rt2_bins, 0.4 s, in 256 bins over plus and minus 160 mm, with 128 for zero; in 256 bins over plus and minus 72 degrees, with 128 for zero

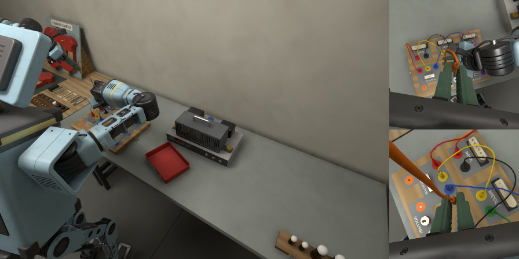R 524 -12 149, 33 47 -82, 81 -59 -1, 9. L 492 5 412, 35 -35 -87, -71 -71 0, 9. Base. Camera -259 -747 864, 70 16 -70, 22 -98 -1

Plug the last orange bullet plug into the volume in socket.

0 109 145 127 127 129 116 255 123 168 69 123 125 113 255 128 128 128
